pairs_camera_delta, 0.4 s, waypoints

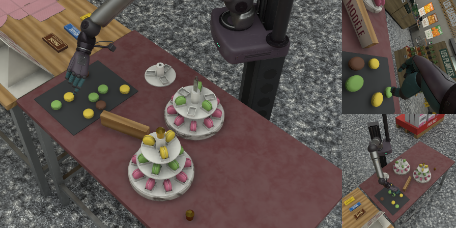R -370 -107 1841, -41 70 58, 7 66 -75, 31, tips 15 15 124, 15 79 125, 6 44 74, -10 40 66, -21 39 59. Base. Camera 1439, 1 -66 -75

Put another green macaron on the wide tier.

position x=-85 y=+32 z=+33 rotation rx=+6.1 ry=-13.6 rz=+8.4 grip=-1 thumb thumb_x=+0 thumb_y=+0 thumb_z=+0 index index_x=+0 index_y=+0 index_z=+0 middle middle_x=+0 middle_y=+0 middle_z=+0 ring ring_x=+0 ring_y=-1 ring_z=-1 little little_x=+0 little_y=+0 little_z=+0 | base forward=+0 left=+0 turn_left=+0.0
